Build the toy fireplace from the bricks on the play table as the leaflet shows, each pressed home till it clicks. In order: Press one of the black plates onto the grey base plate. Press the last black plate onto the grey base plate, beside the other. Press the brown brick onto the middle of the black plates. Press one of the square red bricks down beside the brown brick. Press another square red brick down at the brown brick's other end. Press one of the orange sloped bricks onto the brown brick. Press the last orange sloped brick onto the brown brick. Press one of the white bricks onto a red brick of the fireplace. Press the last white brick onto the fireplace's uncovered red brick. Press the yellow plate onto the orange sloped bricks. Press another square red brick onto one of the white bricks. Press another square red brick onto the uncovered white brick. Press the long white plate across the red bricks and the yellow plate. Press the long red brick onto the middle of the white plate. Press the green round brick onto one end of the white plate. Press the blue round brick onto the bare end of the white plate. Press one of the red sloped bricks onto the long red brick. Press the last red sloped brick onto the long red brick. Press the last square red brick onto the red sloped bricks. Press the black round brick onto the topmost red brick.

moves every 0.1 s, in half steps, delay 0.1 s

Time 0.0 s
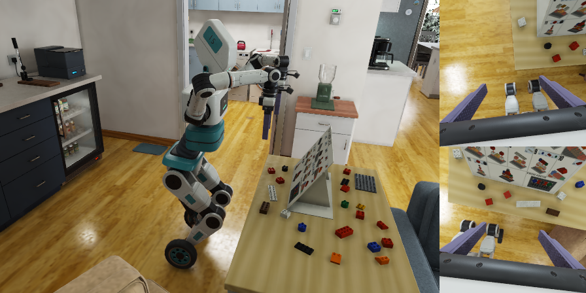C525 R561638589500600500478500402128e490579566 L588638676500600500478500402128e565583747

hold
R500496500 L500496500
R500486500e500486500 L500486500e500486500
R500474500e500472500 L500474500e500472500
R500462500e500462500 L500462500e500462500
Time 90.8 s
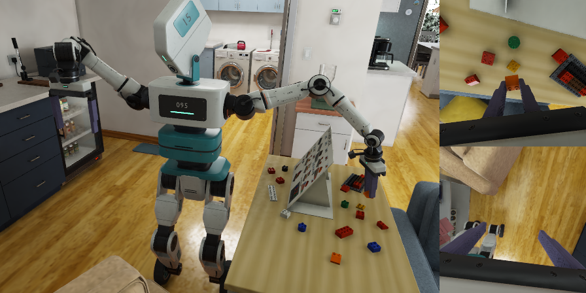C525 R380610515500600500403500523128e358550587 L672687544517598505490497599030e606578571

L518504574504466493500
L517504576504466493500
L518506574504464493500
L518506574504464493500
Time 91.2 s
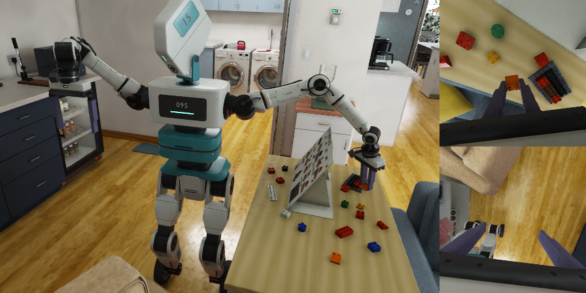C525 R380610515500600500403500523128e358550587 L676688561519597513463495593030e606577572

L518508574504466493500
L518508574503466490500
L518510574503466490500
L516512573503466490500
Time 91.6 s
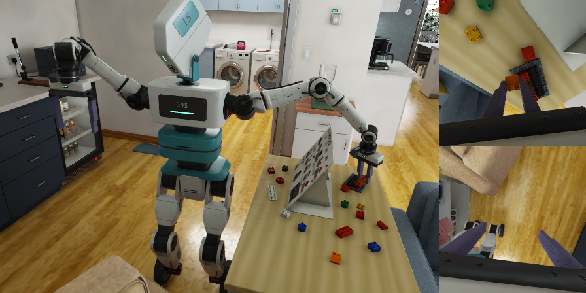C525 R380610515500600500403500523128e358550587 L680689577520596520439496579030e607579572

L513514559502472489500
L512516542502480492500e506522506
L507510523502488497500
hold
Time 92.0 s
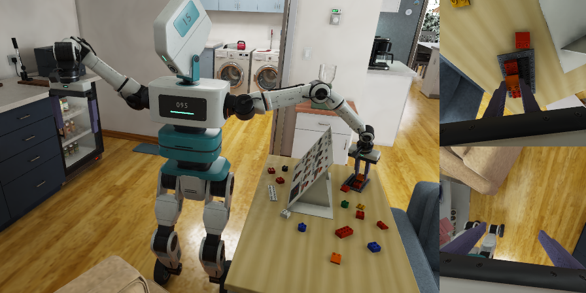C525 R380610515500600500403500523128e358550587 L683693591522594526423500564030e608585573

hold
hold
L497508501
L497514501
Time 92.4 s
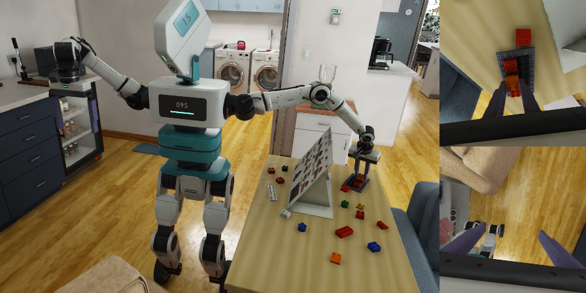C525 R380610515500600500403500523128e358550587 L683693591522594527422500563030e608585573

L500514500501500498500
L500510500
hold
hold
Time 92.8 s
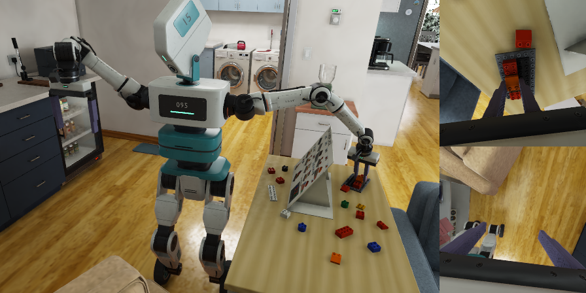C525 R380610515500600500403500523128e358550587 L683695591522594527422500563030e609586572

L500502500
hold
L500504500
L500514500
L500526500
L500530500
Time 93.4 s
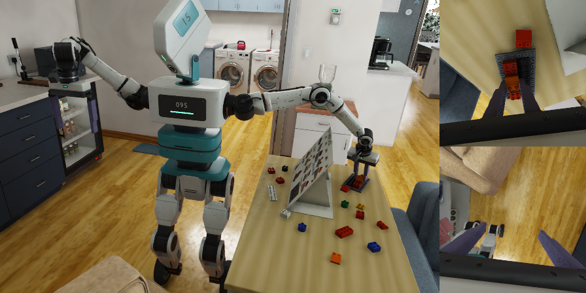C525 R379610515500600500403500523128e358550587 L683696591523594527422501563030e609587572

L500530500
hold
L498526499
L498514499
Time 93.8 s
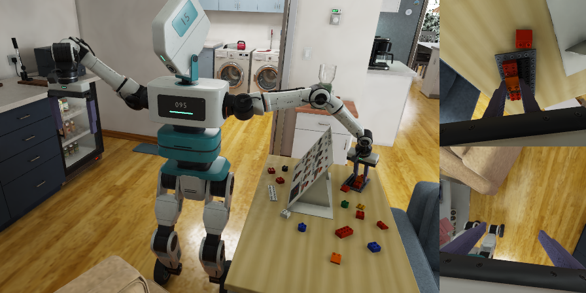C525 R379610515500600500403500523128e358550587 L683696591523593528422501563031e609588571

L498502499
L498500499
hold
hold
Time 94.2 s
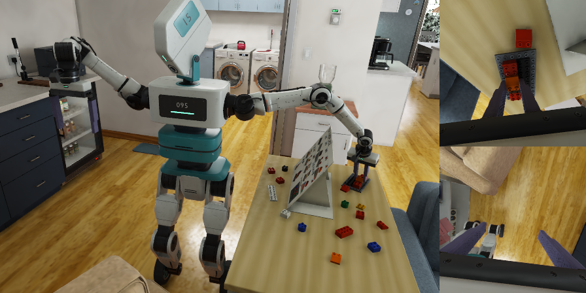C525 R380610515500600500403500523128e358550586 L683696591523593527422500563030e609587572

hold
hold
hold
L500500500499502502516
hold
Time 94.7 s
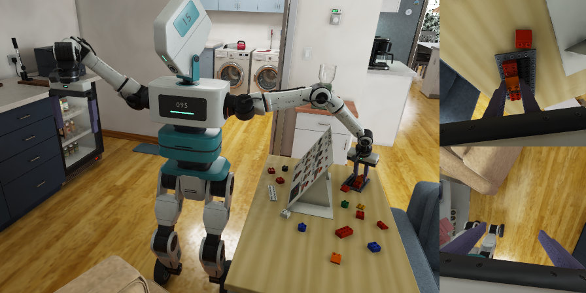C525 R380610515500600500403500523128e358550587 L683696591523593527422500563030e609587572

hold
hold
hold
hold
hold
